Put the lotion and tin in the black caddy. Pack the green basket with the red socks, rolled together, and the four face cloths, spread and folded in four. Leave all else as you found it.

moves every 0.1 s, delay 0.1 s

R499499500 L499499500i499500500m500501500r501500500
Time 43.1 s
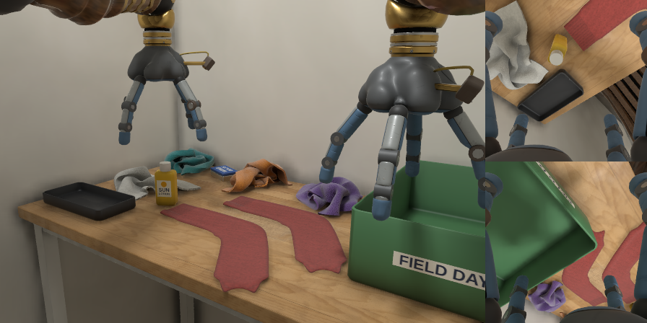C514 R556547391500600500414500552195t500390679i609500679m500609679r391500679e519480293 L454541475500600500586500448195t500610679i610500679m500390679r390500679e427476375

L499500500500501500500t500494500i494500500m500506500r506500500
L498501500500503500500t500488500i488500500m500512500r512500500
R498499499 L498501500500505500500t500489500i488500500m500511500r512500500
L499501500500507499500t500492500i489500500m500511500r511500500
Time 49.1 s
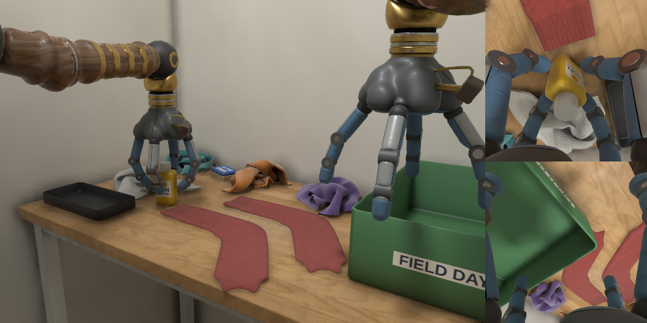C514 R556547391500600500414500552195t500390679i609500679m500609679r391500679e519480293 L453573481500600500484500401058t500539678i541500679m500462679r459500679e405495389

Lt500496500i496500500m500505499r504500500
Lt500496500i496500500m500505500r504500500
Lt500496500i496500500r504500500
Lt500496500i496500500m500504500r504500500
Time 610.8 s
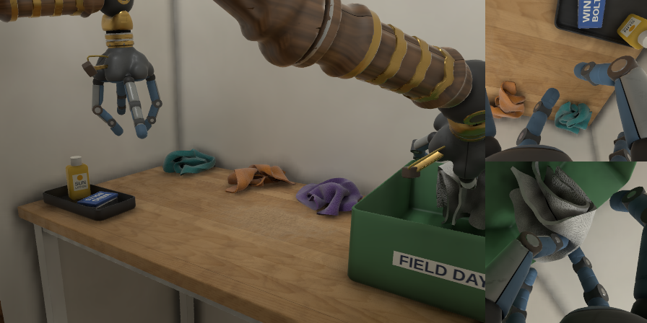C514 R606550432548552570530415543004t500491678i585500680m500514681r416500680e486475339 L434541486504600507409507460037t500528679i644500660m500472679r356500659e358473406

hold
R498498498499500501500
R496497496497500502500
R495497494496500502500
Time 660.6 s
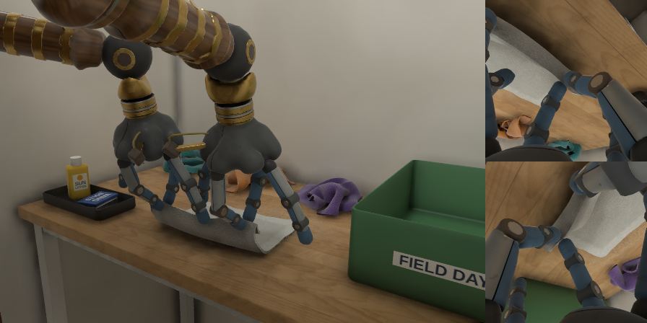C514 R502569418511597521564477573003t500476677i616500677m500498677r384500677e455469311 L460569439511597519436522427002t500509680i616500677m500488681r371500671e353472407

R506492510496500502500 L506491510497500502500
R506492510496500503500 L506491509497500502500
R506493509496500503500 L506492510496500503500
R506495510496500503500 L506494510496500503500
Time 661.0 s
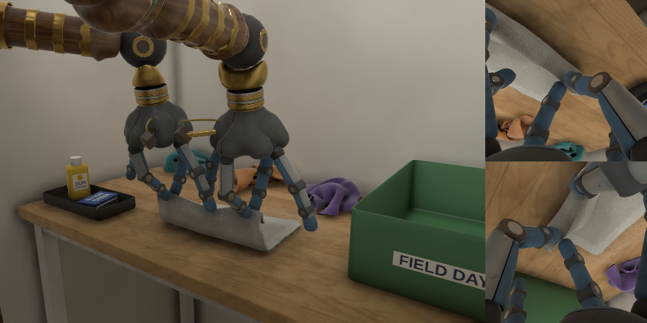C514 R504566422508598515565483574003t500476677i616500677m500498677r384500677e460471318 L462566443509599515435517426002t500509680i616500677m500488681r371500671e358473406

R507497511495500503500 L507497511496500503500
R508499511495500503500 L507499511495500503500
R508500512495500503500 L508499511495500503500
R507501512495500503500 L508500511495499503500
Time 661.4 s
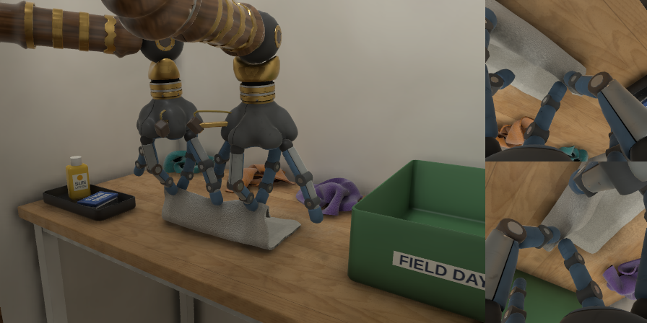C514 R508565427504600508565492575003t500475677i616500677m500498677r384500677e467473326 L466565449504600506434507425002t500509680i616500677m500488681r371500671e367474406

R507501512495500503500 L507500512495499504500
R507500512495500504500 L507500512496500504500
R507500512495500504500 L507500511496500503500
R508501511495500503500 L507501511496500502500
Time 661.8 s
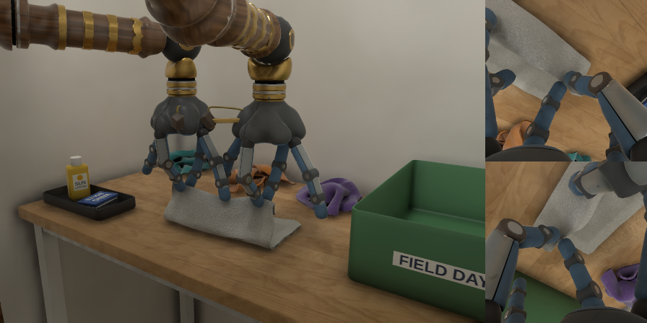C514 R511565433499600499566501576003t500475677i616500677m500498677r384500677e476475336 L469565454499600498434498425002t500510680i616500677m500488681r371500671e379475405

R507503511497500502500 L507502512497500502500
R507504511 L507504511
R506505511 L506505511501500500500
R506506511501500499500 L506506510
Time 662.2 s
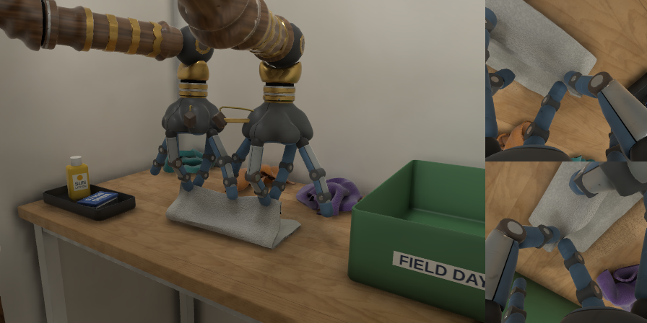C514 R515567438496600495565506575003t500475677i616500677m500498677r384500677e483475344 L472567460496600494434493425002t500510680i616500677m500488680r371500671e390474406

R506506511 L506506510502500499500
R506506511502500499500 L506506511
R506506511 L506507511502500499500
R505506509503500499500 L506507509503500498500
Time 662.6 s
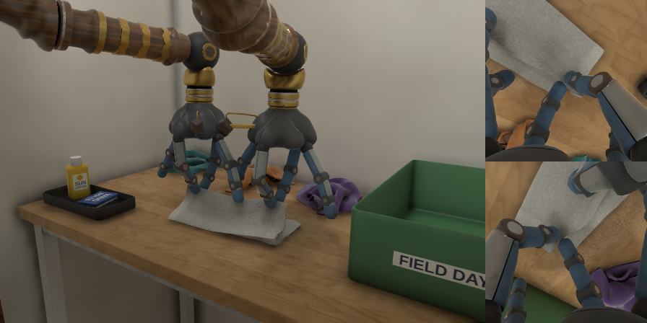C514 R518570444498600497566504575003t500475677i616500677m500498677r384500677e487474349 L476570465497600496434495425002t500510680i616500677m500488680r371500671e396473406

R504506508505500497500 L504507508505500497500
R503506506506500496500 L503507506506500497500
R503506505507500496500 L502507505507500496500
R503506504507500496500 L502507505507500495500
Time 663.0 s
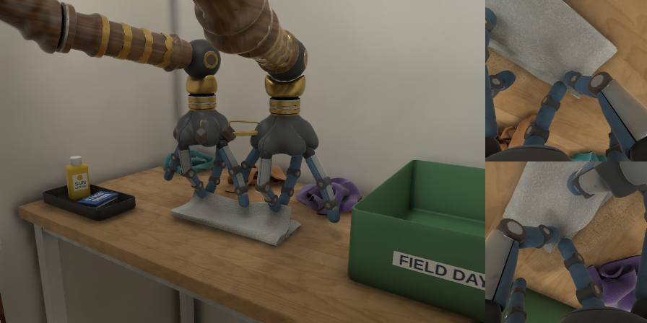C514 R520574448502600504566496575003t500475677i616500677m500498677r384500677e487474350 L478574469501600503434503425002t500510680i616500677m500488681r371500671e397473407

R502506504506500496500 L502507505506500496500
R501507503503500498500 L502507502
R500508500499500501500 L500508499499500500500
R499508498496500502500 L498508497496500502500
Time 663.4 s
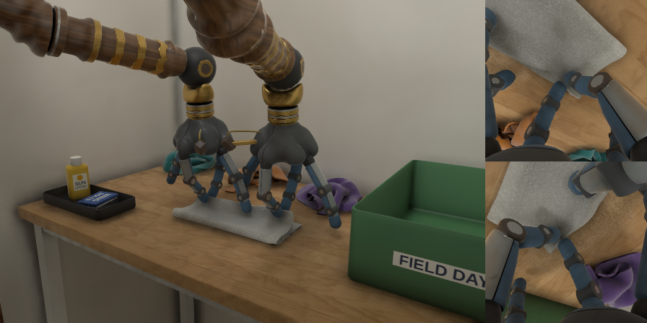C514 R521577449505599510565489575003t500475677i616500677m500498677r384500677e486474348 L479577470505599509434510425002t500510680i616500677m500488681r371500671e395473406

R497508496495500503500 L498507497495500503500
R497506496496500503500 L498505496496500503500
R498503497497500502500 L498503496497500502500
hold
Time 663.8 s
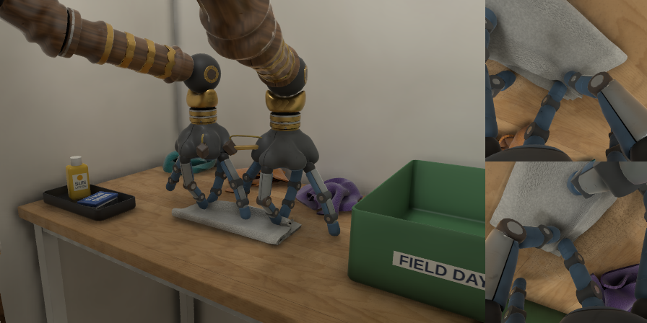C514 R520580448501600503566497575003t500475677i616500677m500498677r384500677e489474352 L479581469501600503434503425002t500510680i616500677m500488681r371500671e400472407

R499500498
hold
hold
hold
R499500500m500495498 L499500501
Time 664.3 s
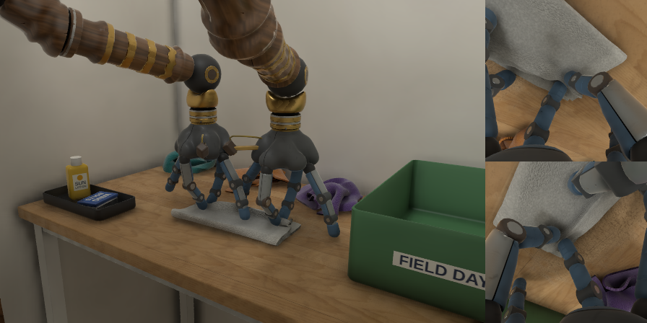C514 R520581448501600502566498575003t500475677i616500677m500498677r384500677e490473353 L478581469501600502434502425002t500510680i616500677m500488681r371500671e401472408

Rt500502499i508500496m500503500r492500496 L500500502499500500500t500497496i508500496m500508494r496500497
R500499501t500499500i517500491m500522505r479500488 L501500502t500509498i519500489m500494497r492500494
Rt500497501i523500486m500528502r480500488 L502499502t500516499i522500486m500485499r486500489
R500500500499500500500t500496502m500525503r484500489 L502499502t500518500i516500489m500482500r486500489
